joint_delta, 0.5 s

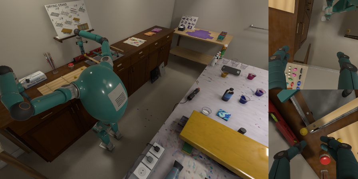R joints 113 79 -66 79 98 -105 -117, 560 -370 294, 5 -3 -100, -81 59 -6, 37, tips 0 -27 145, 12 27 147, -12 27 146. L joints 97 132 -47 122 -53 104 -155, 276 425 343, 1 0 -100, -100 0 -1, 126, tips 0 75 145, 12 -74 146, -12 -74 147. Torso joints 409. Base. Camera -685 609 1007, 35 -65 -67, -88 -48 0

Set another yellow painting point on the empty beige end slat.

R513477506684578510722501t500500500i500500500m500500500 L500500501500500501500500i500500500 B500500500
